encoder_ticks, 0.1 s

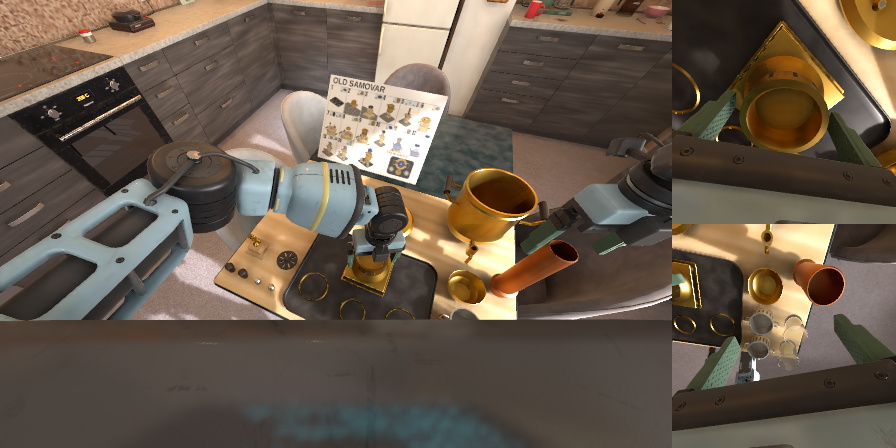R joints 129 85 -100 131 -82 96 -134, 331 -383 1053, 0 0 -100, -1 -100 0, 110. L joints 101 -6 -110 78 86 -70 93, 414 -95 838, 1 0 -100, 11 -99 0, 106. Torso joints 468. Base. Head 0 54. Camera 145 0 1377, 58 0 -81, 0 -100 0
3514,3013,905,3533,1111,3146,528,110,3196,1979,795,2938,3027,1254,3105,106,468,0,0,2048,2047,2667

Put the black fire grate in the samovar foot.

3515,3013,905,3534,1111,3146,528,110,3203,1982,800,2946,3030,1248,3108,106,468,0,0,2048,2047,2667
